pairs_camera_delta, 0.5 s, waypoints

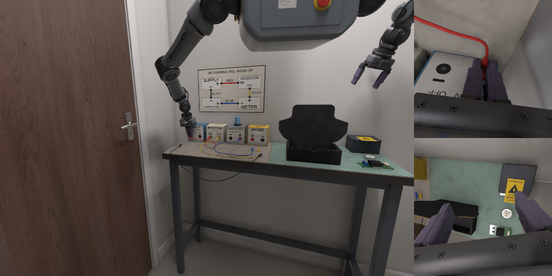R 754 -259 937, -15 80 58, 98 19 -2, 94. L -111 -20 1324, 13 87 48, -93 -6 35, 10. Base. Camera 324, -3 -97 -22

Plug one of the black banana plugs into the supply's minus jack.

R: position x=+0 y=+0 z=+0 | L: position x=-1 y=-3 z=-3 rotation rx=-0.1 ry=+0.2 rz=-0.1 grip=+12 | base forward=+0 left=+0 turn_left=+0.0
